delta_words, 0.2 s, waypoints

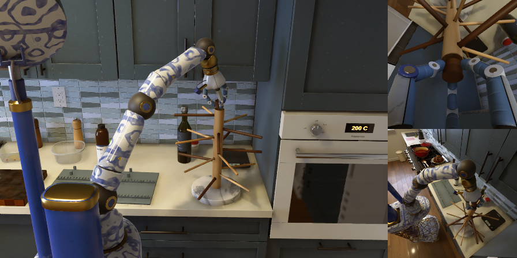R 112 479 1433, 26 93 25, -24 -19 95, 27, tips 0 -22 145, 19 11 146, -18 10 145. Base. Camera 906, 1 38 92, 100 -1 0

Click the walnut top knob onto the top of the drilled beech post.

R down 4 close 15t501513494i482488490m514492493 B500500500
